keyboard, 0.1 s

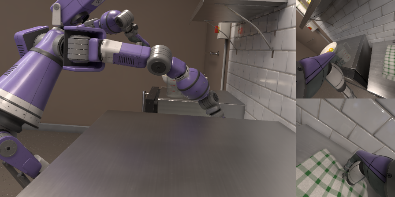R 363 409 1436, -6 100 1, 99 6 -16, 0, tips 16 43 121, 20 59 125, 3 58 125, -13 55 122. L -29 71 1691, 0 100 0, -75 0 -66, 96, tips 15 12 123, 21 -106 124, 4 -106 125, -13 -107 122. Camera 1144, 1 15 99, 100 -6 0

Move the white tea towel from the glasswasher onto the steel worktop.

R> a10 r12 w1 l1
